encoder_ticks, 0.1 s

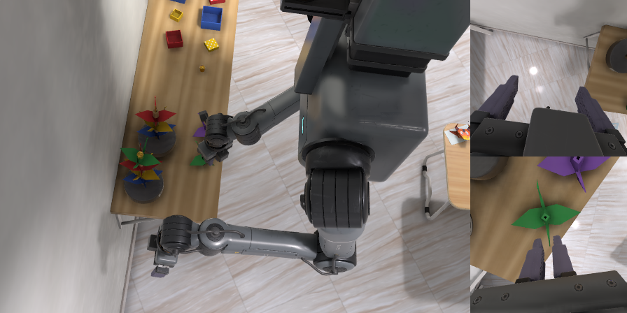R joints -19 2 -30 90 30 -70 -131, 255 -101 875, 2 -2 -100, -75 -66 0, 17. L joints -19 -1 1 116 1 -86 -2, 364 250 1029, 21 0 -98, 0 -100 0, 94. Torso joints 706. Base. Camera 284 612 2484, -5 -41 -91, -99 -8 10
1834,2066,1702,3075,2390,1248,563,17,1831,2040,2057,3372,2062,1075,2022,94,706,0,0,2048

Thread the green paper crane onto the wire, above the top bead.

1841,2052,1718,3033,2368,1281,571,17,1832,2040,2058,3373,2062,1075,2021,94,706,0,0,2048
